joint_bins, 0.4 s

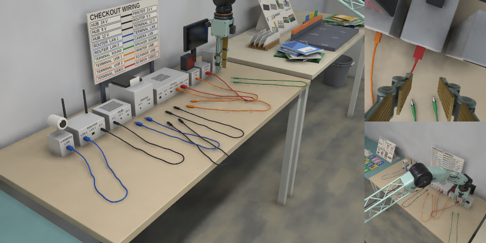R joints 20 64 60 0 56 -32, 987 -358 876, 1 -1 -100, 20 -98 1, 54. Torso joints 162. Base. Camera -14 1279 1567, 54 -70 -47, -80 -60 -1

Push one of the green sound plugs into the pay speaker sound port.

140 116 157 129 109 68 78 128 128 128 128
